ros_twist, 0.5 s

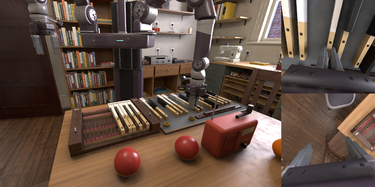R 347 -219 296, 0 0 -100, 0 100 0, 94. L 185 491 28, -1 0 -100, -62 79 0, 11. Base. Camera 861 391 341, -90 -25 -36, -27 96 1

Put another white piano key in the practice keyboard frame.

right_twist: {linear: {x: 0.000, y: 0.000, z: 0.000}, angular: {x: 0.00, y: 0.00, z: 0.00}}
right_gripper: {position: 0.094}
left_twist: {linear: {x: 0.007, y: -0.008, z: 0.126}, angular: {x: 0.00, y: 0.00, z: 0.00}}
left_gripper: {position: 0.000}
cmd_vel: {linear: {x: 0.000, y: 0.000}, angular: {z: 0.000}}
